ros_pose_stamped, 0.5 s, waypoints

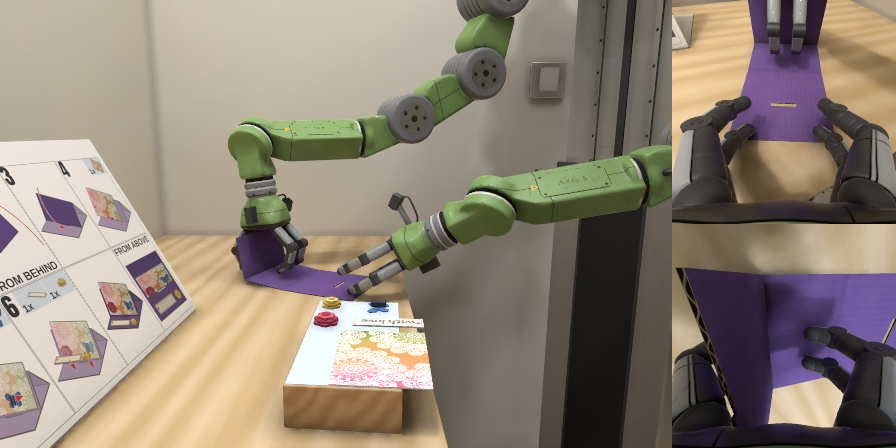R 543 -240 7, -9 11 -99, -64 76 15, 43, tips 18 -32 131, 18 27 130, -18 27 130, -18 -31 131. L 425 -99 29, 55 -65 -52, -76 -65 0, 74, tips 18 45 147, 18 -45 147, -18 -45 147, -18 45 147. Base. Camera 807 666 274, -39 -90 -18, -92 40 -1
right_pose: {position: {x: 0.5427, y: -0.2395, z: 0.0067}, orientation: {x: 0.341, y: -0.937, z: -0.069, w: 0.023}}
right_gripper: {position: 0.0432}
right_thumb: {thumb_x: 0.0184, thumb_y: -0.0319, thumb_z: 0.1315}
right_index: {index_x: 0.0184, index_y: 0.0273, index_z: 0.1302}
right_middle: {middle_x: -0.0184, middle_y: 0.0273, middle_z: 0.1302}
right_ring: {ring_x: -0.0184, ring_y: -0.0314, ring_z: 0.1308}
left_pose: {position: {x: 0.4254, y: -0.0991, z: 0.0292}, orientation: {x: 0.790, y: -0.367, z: 0.446, w: 0.207}}
left_gripper: {position: 0.0737}
left_thumb: {thumb_x: 0.0184, thumb_y: 0.0451, thumb_z: 0.1466}
left_index: {index_x: 0.0184, index_y: -0.0446, index_z: 0.1468}
left_middle: {middle_x: -0.0184, middle_y: -0.0448, middle_z: 0.1468}
left_ring: {ring_x: -0.0184, ring_y: 0.0451, ring_z: 0.1466}
base: {forward: 0.0000, left: 0.0000, turn_left: 0.000}

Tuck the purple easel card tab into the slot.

right_pose: {position: {x: 0.5488, y: -0.2460, z: 0.0136}, orientation: {x: 0.342, y: -0.939, z: -0.032, w: 0.010}}
right_gripper: {position: 0.0351}
right_thumb: {thumb_x: 0.0184, thumb_y: -0.0317, thumb_z: 0.1316}
right_index: {index_x: 0.0184, index_y: 0.0194, index_z: 0.1302}
right_middle: {middle_x: -0.0184, middle_y: 0.0194, middle_z: 0.1302}
right_ring: {ring_x: -0.0184, ring_y: -0.0324, ring_z: 0.1308}
left_pose: {position: {x: 0.4235, y: -0.0984, z: 0.0167}, orientation: {x: 0.792, y: -0.370, z: 0.440, w: 0.204}}
left_index: {index_x: 0.0184, index_y: -0.0449, index_z: 0.1468}
left_middle: {middle_x: -0.0184, middle_y: -0.0518, middle_z: 0.1474}
left_ring: {ring_x: -0.0184, ring_y: 0.0440, ring_z: 0.1467}
base: {forward: 0.0002, left: 0.0000, turn_left: 0.000}
